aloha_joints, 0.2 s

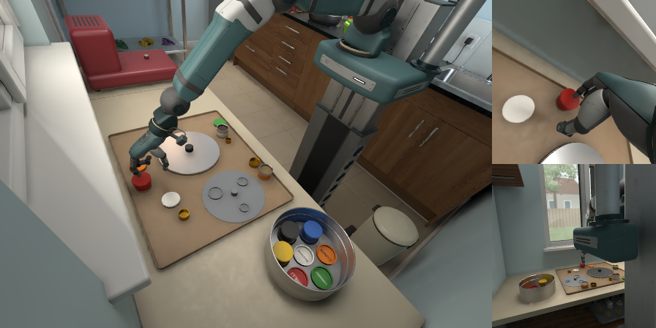R joints 8 78 64 7 6, 740 -78 75, -8 7 -99, 97 -22 -10, 42, tips 15 8 124, 15 86 126, 6 43 74. Torso joints 827. Base. Camera 815 434 626, -46 -53 -71, -83 54 14
[0.141, 1.355, 1.118, 0.117, 0.097, 0.44, 0.015, 0.008, 0.124, 0.015, 0.086, 0.126, 0.006, 0.043, 0.074, 0.827, 0.000, 0.000, 0.000]

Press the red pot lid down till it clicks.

[0.140, 1.383, 1.095, 0.117, 0.066, 0.43, 0.015, 0.008, 0.124, 0.015, 0.086, 0.126, 0.006, 0.043, 0.074, 0.827, 0.000, 0.000, 0.001]
